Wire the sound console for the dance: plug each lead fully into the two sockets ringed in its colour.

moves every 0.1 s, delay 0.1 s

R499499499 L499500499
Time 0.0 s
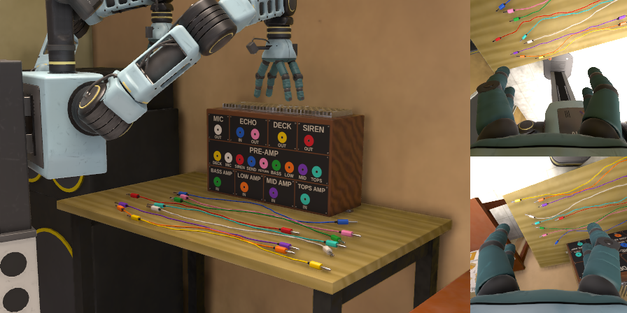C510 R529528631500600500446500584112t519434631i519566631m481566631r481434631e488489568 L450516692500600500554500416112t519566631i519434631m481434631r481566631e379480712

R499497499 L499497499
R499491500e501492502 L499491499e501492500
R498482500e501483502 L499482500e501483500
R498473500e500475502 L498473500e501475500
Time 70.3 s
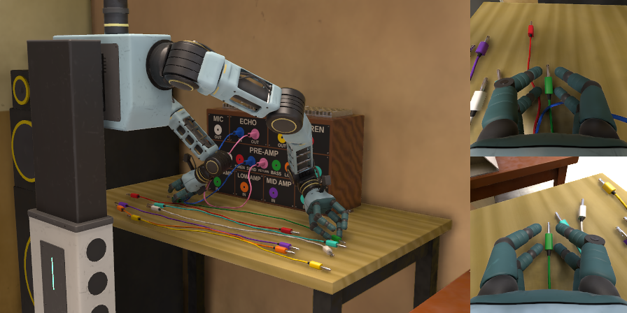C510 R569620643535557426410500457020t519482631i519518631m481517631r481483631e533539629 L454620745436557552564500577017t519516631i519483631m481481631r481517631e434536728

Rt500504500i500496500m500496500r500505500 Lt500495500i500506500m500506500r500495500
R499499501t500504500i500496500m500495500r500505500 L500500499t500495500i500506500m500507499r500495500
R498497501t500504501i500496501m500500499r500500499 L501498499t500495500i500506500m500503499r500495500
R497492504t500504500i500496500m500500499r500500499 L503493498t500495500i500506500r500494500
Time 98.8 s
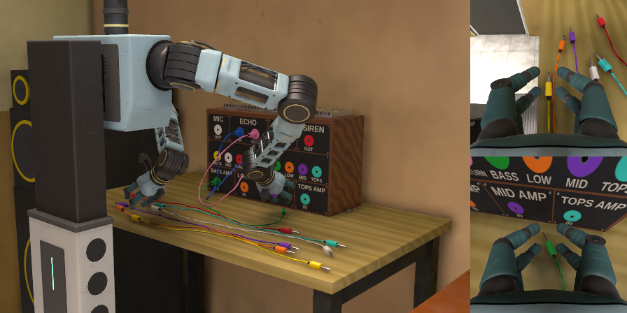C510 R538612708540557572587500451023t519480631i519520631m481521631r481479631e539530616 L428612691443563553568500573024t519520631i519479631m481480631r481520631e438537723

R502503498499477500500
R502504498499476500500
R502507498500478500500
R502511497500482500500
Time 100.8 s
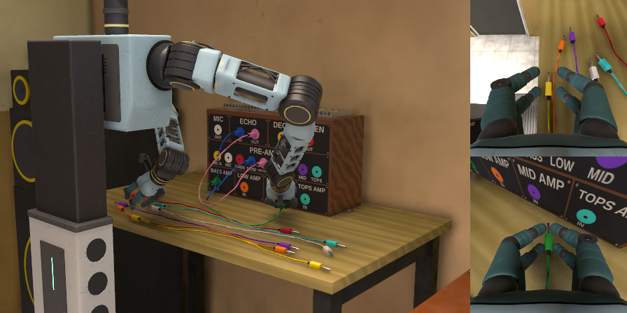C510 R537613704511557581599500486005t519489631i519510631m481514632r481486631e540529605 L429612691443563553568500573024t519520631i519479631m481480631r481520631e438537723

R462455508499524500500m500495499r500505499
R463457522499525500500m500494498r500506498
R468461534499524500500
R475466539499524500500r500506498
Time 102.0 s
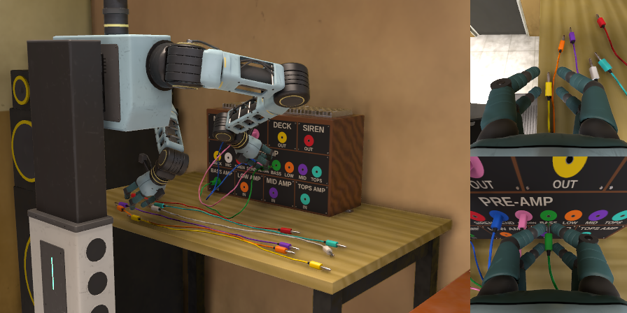C510 R525588722554558561575499434006t519489631i519511631m481513632r481487632e537523634 L428612691443563553568500573024t519520631i519479631m481480631r481520631e438537723

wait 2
R501499502m500491496r500510496
R502499504500501500500
R504499507m500490496
R506499509t500505500i500495500m500495498r500506498e498495507
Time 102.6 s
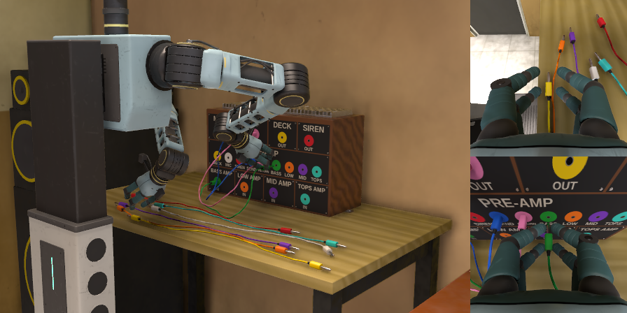C510 R525588723554557561575500434006t519489631i519511631m481513631r481487631e536523634 L428612691443563553568500573024t519520631i519479631m481480631r481520631e438537723

R507499510m500498499r500502499
R508499510501500499500t500505500i500495500m500499500r500501500
R508499509503500497500t500502499i500496498m500494498r500506498
R507499508506500495500t500511494i500482490m500479490r500521490
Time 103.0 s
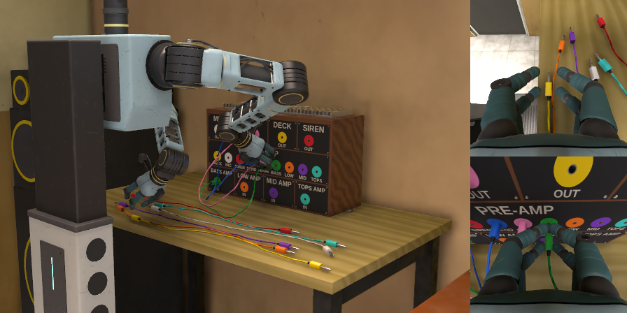C510 R528588726555557561575500433000t519493631i519507631m481514631r481486632e536522636 L428612691443563553568500573024t519520631i519479631m481480631r481520631e438537723

R505499505510500491500t500514491i500477486m500474486r500527486
R502500503514500488500t500507496i500487493m500484493r500516493
R500501501516500485500t500499500i500498499m500494498r500506498
R499501501517500485500i500499499m500495498r500505498
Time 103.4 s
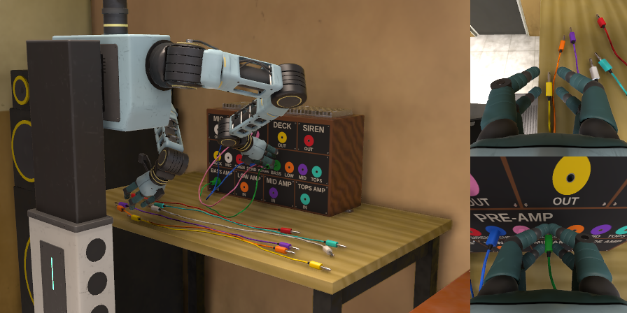C510 R530588728558549565575500433000t519495630i519505630m481512631r481488631e535525637 L428612691443563553568500573024t519520631i519479631m481480631r481520631e438537723

R500500501514500487500i500499499
R501500502511499491500m500494498r500506498
R504500505
R506500507
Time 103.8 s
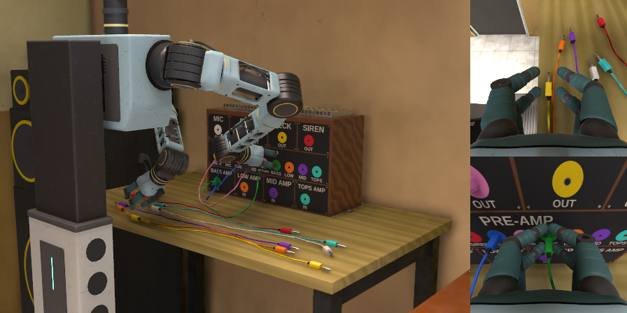C510 R530588728564528572575500433000t519493630i519507630m481513631r481487631e532530639 L428612691443563553568500573024t519520631i519479631m481480631r481520631e438537723

R507500509501500499500
R507500509
R506500507
Rt500506498i500490496m500486495r500513495
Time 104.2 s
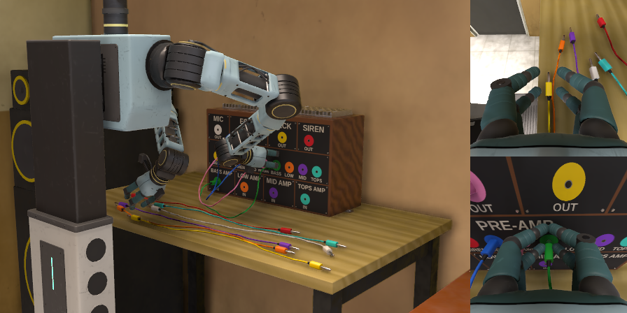C510 R532588731564523573575500434000t519493630i519507630m481513631r481487631e532531640 L428612691443563553568500573024t519520631i519479631m481480631r481520631e438537723

Rt500517491i500474484m500470483r500530483
Rt500526482i500463469m500458468r500541468
Rt500527482i500463468m500457467r500542467
Rt500526482m500458467
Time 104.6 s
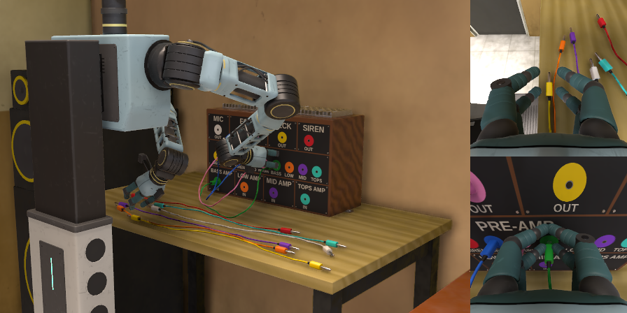C510 R532588731564523573575500434000t518495629i519504629m481512631r481489630e532531640 L428612691443563553568500573024t519520631i519479631m481480631r481520631e438537723

hold
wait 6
R503500503t500523485i500466473m500460471r500539471
R502500502t500511493i500481487m500474485r500525485
R501500501t500494500i500503499m500496497r500503497
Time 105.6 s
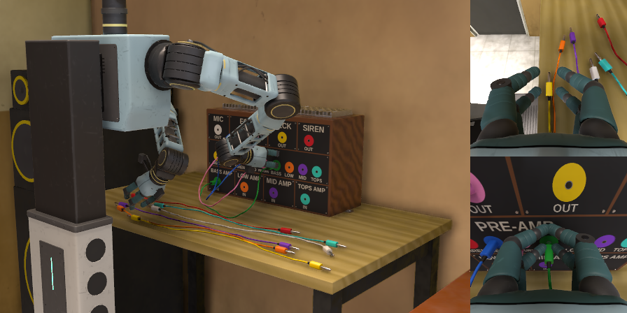C510 R532588731564523573575500434000t518495629i519504629m481512630r481489630e532531640 L428612691443563553568500573024t519520631i519479631m481480631r481520631e438537723

R499500500t500487502i500514502m500506500r500493500
Rm500507501r500492501
Rt500489503i500513503m500507501r500492501
Rt500492502i500510502m500504501r500496501
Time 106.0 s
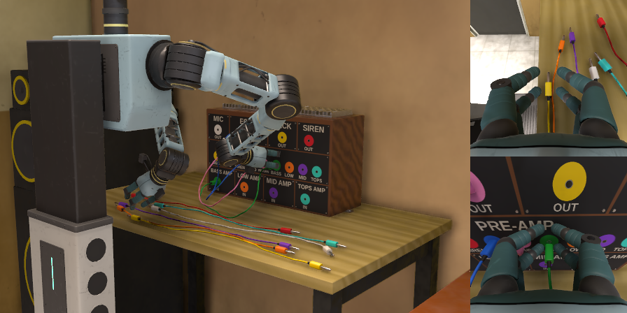C510 R532588731564523573575500434011t518486630i519513630m481517631r481483631e532531640 L428612691443563553568500573024t519520631i519479631m481480631r481520631e438537723

Rt501493502i500509502m500501500r500499500
R500500500t501494502
R499500500m500499500r500501500
R498500498i500504501
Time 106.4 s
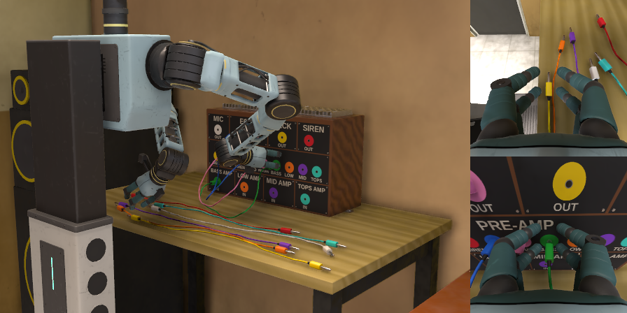C510 R532588730564523573575500434023t519481631i519520631m481519631r481481631e532531640 L428612691443563553568500573024t519520631i519479631m481480631r481520631e438537723

R495500496t500503500i500497500m500495500r500504500
R492500492t500506500i500495500r500504500
R490500490t500507499i500494499m500495500r500505500
R492500491t500507499i500494499m500495500r500504500
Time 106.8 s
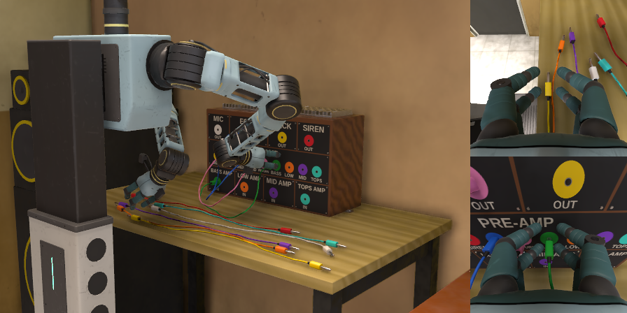C510 R531588730564523573575500434021t519482632i519520631m481516631r481483631e532531639 L428612691443563553568500573024t519520631i519479631m481480631r481520631e438537723

R494500494t500506500i500494500m500495500r500504500
Rt500505500m500500499r500505500
Rt500505500i500496500m500501499r500499500
Rt499506500i500495500r500499500
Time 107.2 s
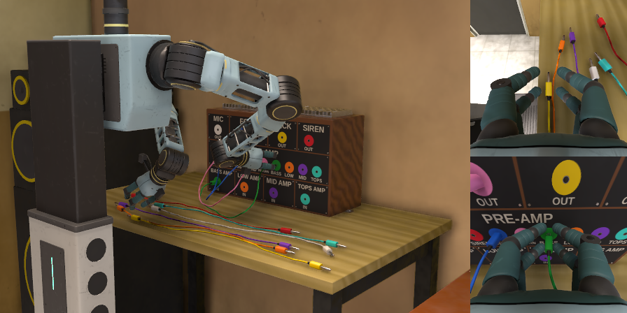C510 R529589727564523573575500434006t519490631i519513631m481515632r481487632e532532638 L428612691443563553568500573024t519520631i519479631m481480631r481520631e438537723

Ri500495500
Ri500495500
R499498500i500495500
Rt500507497i500491496m500491497r500511496
Rt500512494i500484492m500484494r500518493
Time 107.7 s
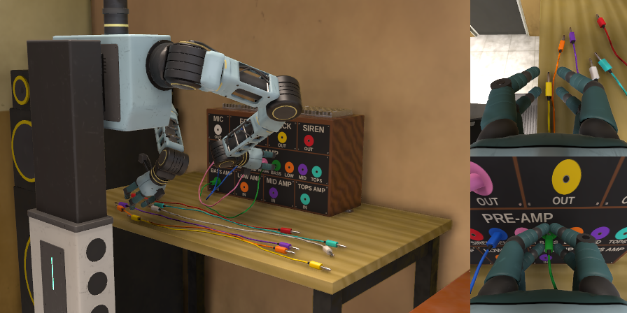C510 R529589727564523573575500434000t518495632i519508632m481515631r481485631e532532638 L428612691443563553568500573024t519520631i519479631m481480631r481520631e438537723

Rt500505498i500495497m500494499r500507498
Ri500496498m500496499r500504499
Rt500503499i500496498
Rt500503498r500505498
Rr500505498
Ri500496498
hold
Rt500503499
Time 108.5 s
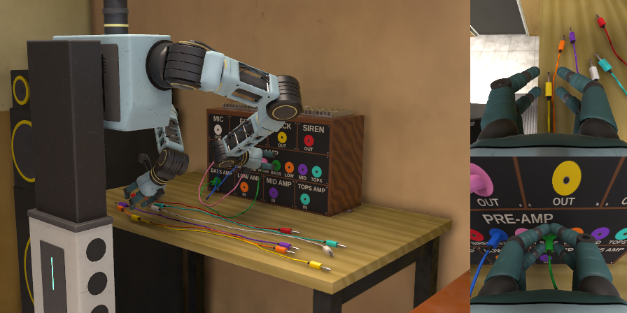C510 R529588727564523573575500434000t518496631i519508631m481514631r481488631e532532638 L428612691443563553568500573024t519520631i519479631m481480631r481520631e438537723

R500500501
R501500502t500502499
R502500503
hold
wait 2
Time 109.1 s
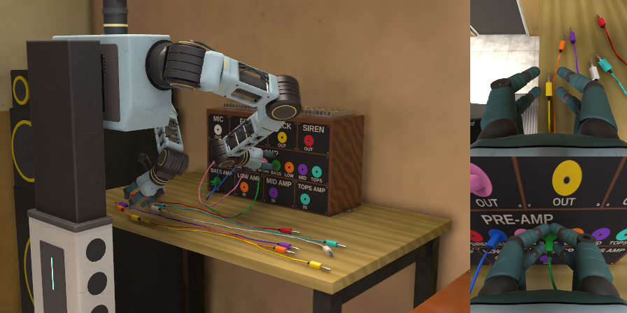C510 R530588728564523573575500434000t518496631i519508631m481514631r481488631e532532639 L428612691443563553568500573024t519520631i519479631m481480631r481520631e438537723

hold
R500499500i500497498
R499499499t500499500i500500499m500497499r500502499
R498500498t500492500i500505500m500500499r500498500
R497500498t500487500i500509500m500502500r500496500
R497500498t500488500m500503500r500496500
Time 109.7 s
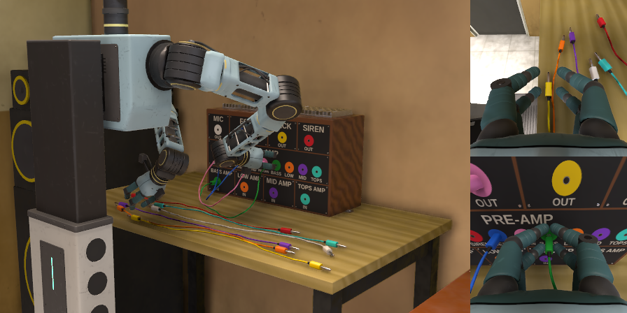C510 R530588728564523573575500434000t518493631i519510630m481514631r481487631e532531638 L428612691443563553568500573024t519520631i519479631m481480631r481520631e438537723

hold
Rt500498500
Rt500504500i500497500m500495500r500505500
Rt500504500m500495500r500505500
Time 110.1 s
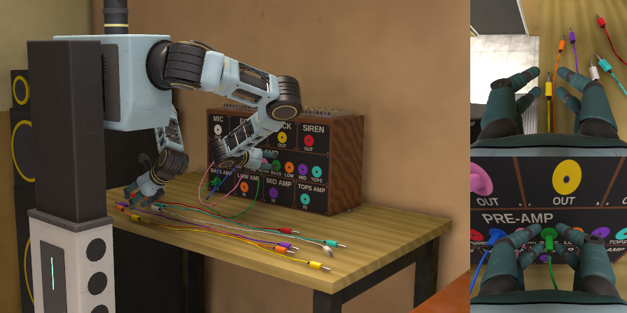C510 R529589727564523573575500434019t518482631i519517631m481517631r481483631e532532638 L428612691443563553568500573024t519520631i519479631m481480631r481520631e438537723

Rt500504500i500496500r500505500
Rt500504500i500496500m500501500r500502500
Rt500504501i500496501m500501500r500500499
Rt500504500i500496500r500500499
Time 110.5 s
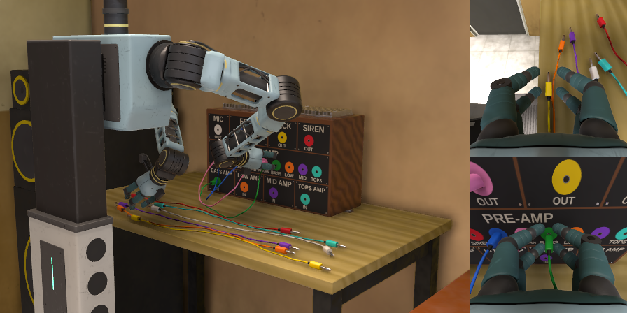C510 R529589727564523573575500434009t518488631i519513631m481515631r481487631e532532638 L428612691443563553568500573024t519520631i519479631m481480631r481520631e438537723

Rt500505500i500496500
Rt500506500i500495500
Rt500505500i500495500r500499500
Ri500495500
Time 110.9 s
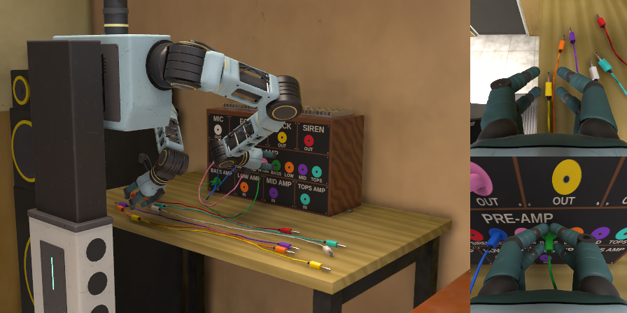C510 R529589727564523573575500434000t518493631i519509631m481516631r481486631e532532638 L428612691443563553568500573024t519520631i519479631m481480631r481520631e438537723

Rt500507496i500490495m500488495r500511496
Rt500504498i500495498m500492498r500506499
Ri500495497r500505499
hold
R499499500i500495498
Ri500496498
hold
Rt500503499
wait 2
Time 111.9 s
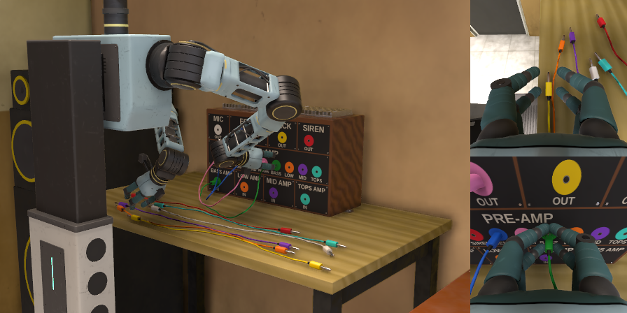C510 R529589727564523573575500434000t518495631i519508631m481514631r481487631e532532638 L428612691443563553568500573024t519520631i519479631m481480631r481520631e438537723

R500499501
R501499502
R502499503t500502498
R503499504i500496498
R503499504
R502500504
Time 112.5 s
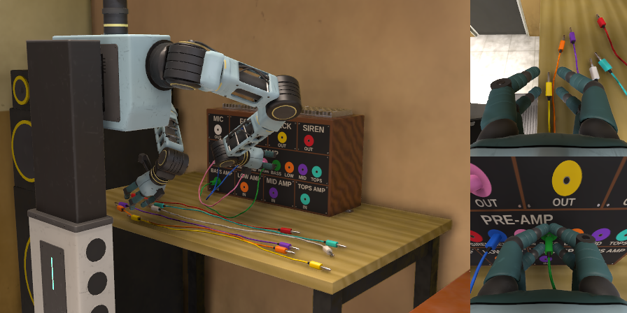C510 R530588728564523573575500434000t518494631i519507631m481513631r481487631e532532639 L428612691443563553568500573024t519520631i519479631m481480631r481520631e438537723

hold
hold
R500499501
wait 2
R499500499
R498500498
R497500497t500502499
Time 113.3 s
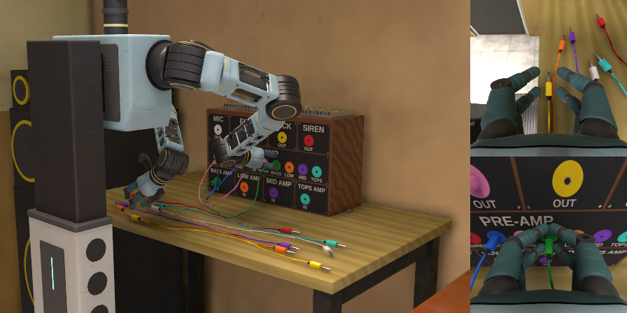C510 R530588729564523573575500434000t518494630i519507631m481513631r481487631e532531639 L428612691443563553568500573024t519520631i519479631m481480631r481520631e438537723

R496499497i500497498
R496499497t500499500i500499499m500495498
R496499497t500496500i500503500m500497499r500503499
R497499498t500493501i500506501m500498500r500502500
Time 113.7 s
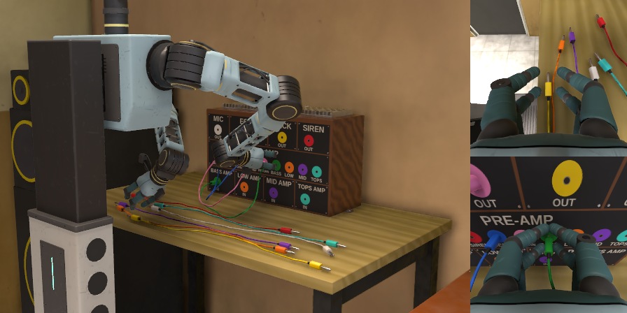C510 R530588728564523573575500434000t518494630i519507630m481513631r481487631e532532639 L428612691443563553568500573024t519520631i519479631m481480631r481520631e438537723

R498499499i500505501
R500500501m500497500
Rt500499500i500501500m500496499r500503499
Rr500504499
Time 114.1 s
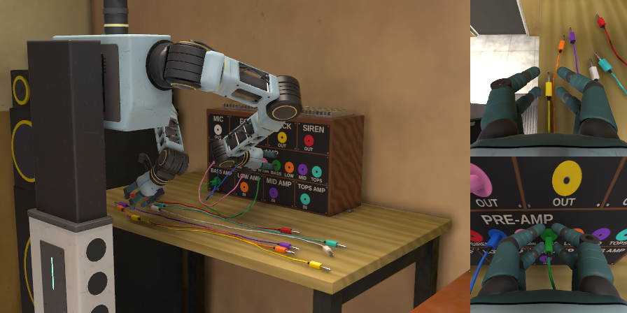C510 R530588728564523573575500434008t518488631i519512631m481514632r481486632e532532638 L428612691443563553568500573024t519520631i519479631m481480631r481520631e438537723

Rt500501500m500495498
hold
Rt500501500i500499500m500495498r500504499
Rm500494498r500505499
hold
Rt500503499i500497499m500493498r500506498
Rt500509496i500487494m500484493r500516493
Rt500515492i500478488m500474486r500525486
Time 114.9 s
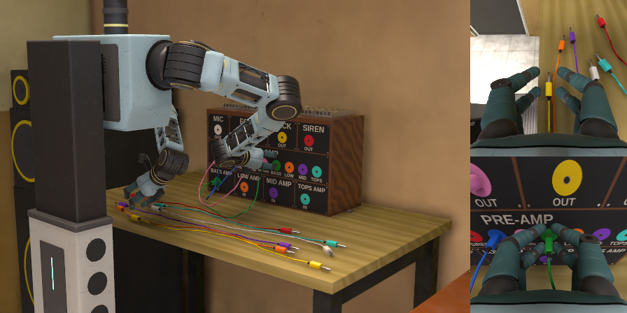C510 R530589728564523573575500434004t518490631i519510630m481513632r481487632e532532639 L428612691443563553568500573024t519520631i519479631m481480631r481520631e438537723

Rt500516491i500476485m500470482r500530482
R499499500t500511495i500483491m500474486r500525486
R499499500t500503499i500493497m500483493r500516493
Rt500496502i500503501m500493498r500506498
Rt500496501i500504501m500494498r500505498
Ri500504501r500506498
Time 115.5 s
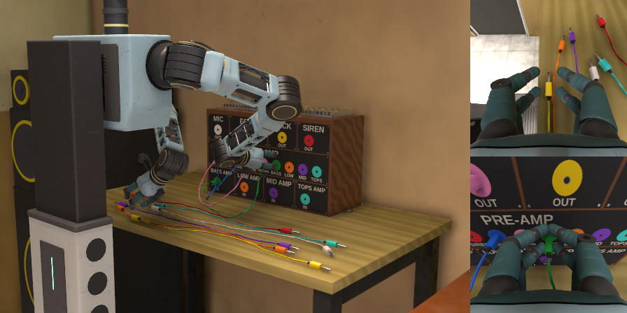C510 R530588728564523573575500434000t518493629i519506628m481513632r481488631e532532639 L428612691443563553568500573024t519520631i519479631m481480631r481520631e438537723

Rt500502499i500497499m500488495r500511496
Rt500511495i500484492m500476488r500523489
Rt500519489i500472481m500465477r500535477
Rt500518489m500464476r500536476
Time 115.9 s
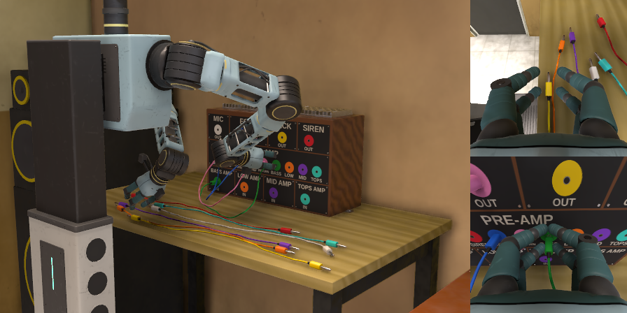C510 R530588728564523573575500434000t518493629i519505628m481512631r481488631e532532639 L428612691443563553568500573024t519520631i519479631m481480631r481520631e438537723

R500499501t500511494i500484489m500472484r500528484
R502499503t500504498i500493496m500481491r500519491
R504499505t500497501i500503500m500490496r500509496
R507499507t500494502i500506502m500494498r500505498
R509500510
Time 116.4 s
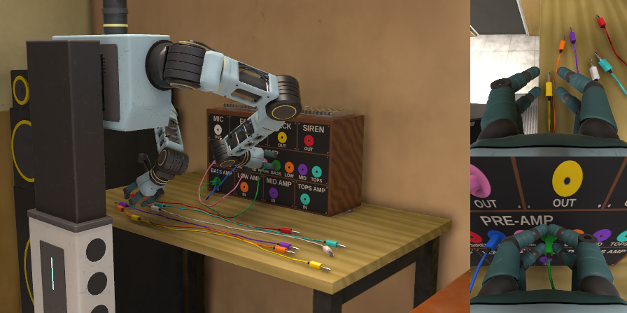C510 R530588728564523573575500434000t518493628i519505628m481512631r481488631e532531639 L428612691443563553568500573024t519520631i519479631m481480631r481520631e438537723

R510500511t500502499i500496499m500487495r500514495
R509500509t500516492i500478487m500470483r500530483
R507499507t500526484i500465473m500458468r500542468
R507499506t500521487i500471477m500459470r500541470
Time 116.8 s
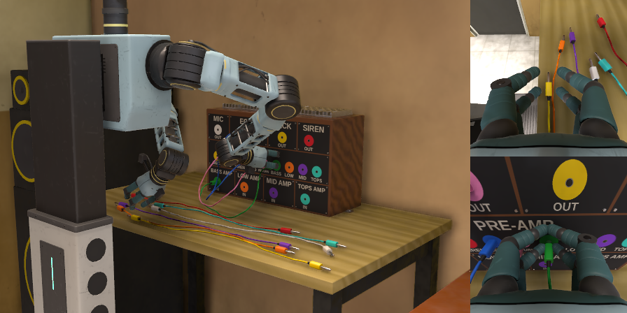C510 R533589731564523573575500434000t518494628i519504627m481512631r481488631e532531639 L428612691443563553568500573024t519520631i519479631m481480631r481520631e438537723

Rt501514492i500479485m500466478r500534478
R506500506t501507496i500487492m500474486r500526486
Rt501501499i500496497m500482492r500517492
Rt500494502i500506501m500492497r500508497
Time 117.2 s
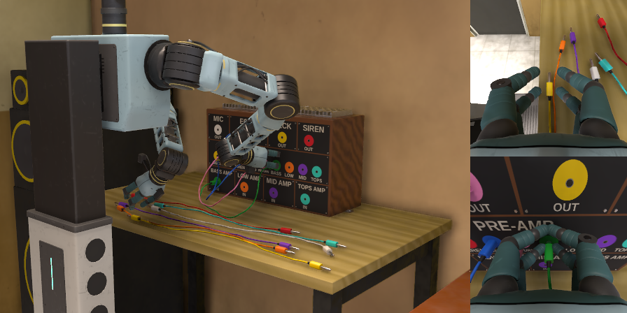C510 R533589731564523573575500434000t518494627i519504627m481512631r481488631e532531640 L428612691443563553568500573024t519520631i519479631m481480631r481520631e438537723

Rt500505498i500490495m500477489r500523489
Rt500516491i500475482m500463475r500537475
Rt500521486i500468474m500457466r500543466
R505500505t500518489i500472479m500460471r500539471
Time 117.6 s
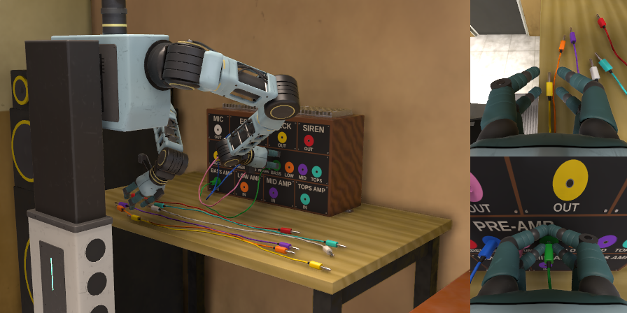C510 R533589731564523573575500434000t518494626i519504626m481512631r481489631e532531640 L428611691443563553568500573024t519520631i519479631m481480631r481520631e438537723

R504500503t500506497i500487493m500476486r500523487
R502500501t501492504i500508503m500498498r500501498
R499500500t501486505i500515505m500506500r500493500
R498500499m500507501r500493501
R497499499t500486505i500513505m500507501r500493501
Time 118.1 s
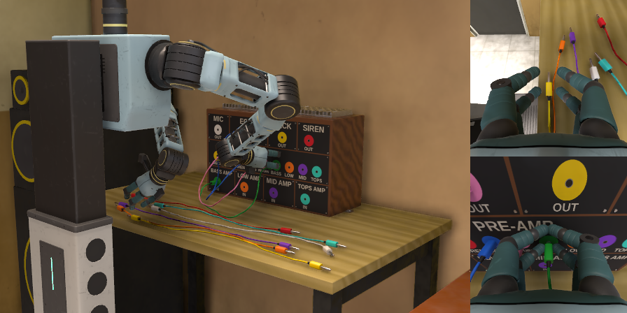C510 R533589731564523573575500434000t519492627i519508627m481514630r481486630e532531640 L428612691443563553568500573024t519520631i519479631m481480631r481520631e438537723

Rt500489504i500511504m500503501r500497501
Rt500491503m500501500
R499499500i500507502r500501500
R498499499
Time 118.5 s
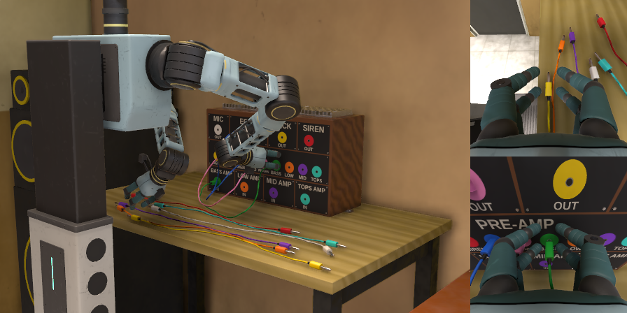C510 R532589731564523573575500434020t519481631i519518631m481519631r481481631e532532639 L428612691443563553568500573024t519520631i519479631m481480631r481520631e438537723

R495500495501500499500
R491500489
R487500486502500498500t500503499i500498499
R487500486t500504499i500496499
